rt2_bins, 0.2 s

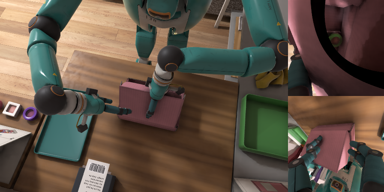R 531 -113 165, -29 51 -81, -30 -85 -43, 74, tips 0 -50 146, 12 43 147, -12 39 147. L 485 -2 108, 24 -18 -95, 97 -5 26, 62, tips 0 42 146, 12 -38 147, -12 -36 146. Base. Camera 751 19 817, -39 -6 -92, -14 99 -1

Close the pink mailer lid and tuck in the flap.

0 105 128 140 153 148 120 130 128 132 128 128 128 128 128 128 128 128 128 128 128 128 128 134 128 128 128 128 128 128 128 128 128 128 128 128
